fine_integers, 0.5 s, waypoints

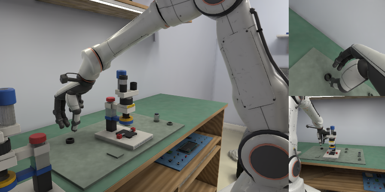R 662 270 83, 3 1 -100, 94 34 4, 37, tips 21 37 177, 34 96 178, 9 95 178, -14 57 94, -30 55 84. Base. Camera -117 462 359, 80 -56 -21, -57 -82 1
66242,27021,8323,17902,25548,467,3720,2137,3723,17657,3381,9597,17816,938,9548,17792,-1385,5729,9402,-3008,5548,8430,0,0,0

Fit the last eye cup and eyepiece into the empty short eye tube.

66192,26949,3712,17893,25514,527,3709,2143,3869,17656,3379,9448,17815,937,9398,17790,-1389,5732,9420,-3026,5552,8338,-5,-3,-1
